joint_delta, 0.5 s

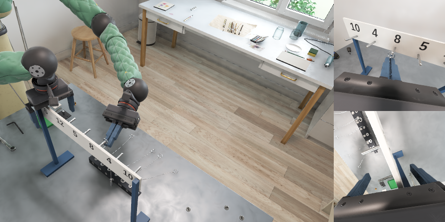R joints 67 22 -65 83 -114 102 -126, 882 -35 290, 0 0 -100, 0 -100 0, 110. L joints 58 20 -52 57 -70 44 -70, 1083 34 287, 40 -86 -32, -92 -39 -9, 2. Torso joints 879. Camera 1499 -230 907, -45 57 -69, 71 70 12

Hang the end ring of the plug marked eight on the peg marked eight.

L505479495482495491499498
